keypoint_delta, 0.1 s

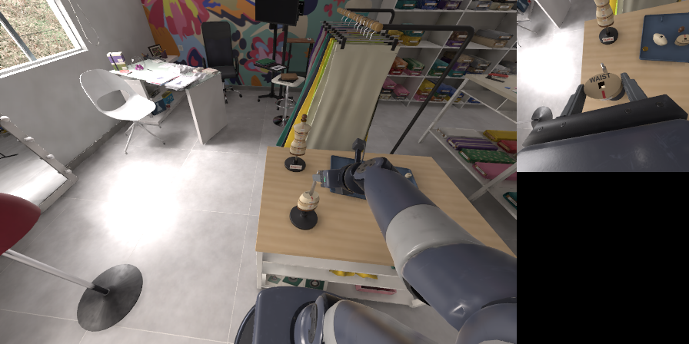R 221 428 401, -8 71 70, 99 0 11, 66. Base. Head 6 45. Camera 1534, 0 71 70, 100 0 0

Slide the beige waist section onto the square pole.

R499503535509500501489500499 B500500500
